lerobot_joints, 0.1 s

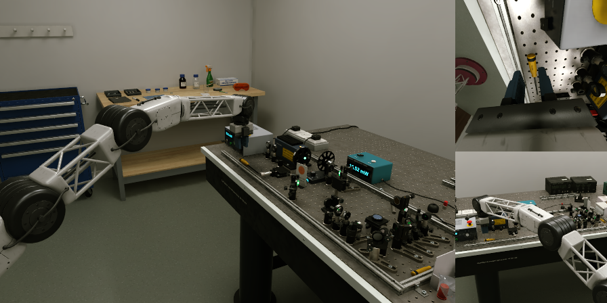R joints -73 62 -4 41 0 80 -65, 381 1187 91, 1 3 -100, 66 75 3, 27. Camera 844 -253 618, -32 88 -35, 94 35 0
{"j1.pos": -73.1, "j2.pos": 61.7, "j3.pos": -3.9, "j4.pos": 40.5, "j5.pos": -0.1, "j6.pos": 79.8, "j7.pos": -65.3, "grip.pos": 29}

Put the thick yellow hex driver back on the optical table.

{"j1.pos": -73.0, "j2.pos": 54.6, "j3.pos": -2.0, "j4.pos": 48.2, "j5.pos": 0.1, "j6.pos": 69.9, "j7.pos": -65.4, "grip.pos": 29}
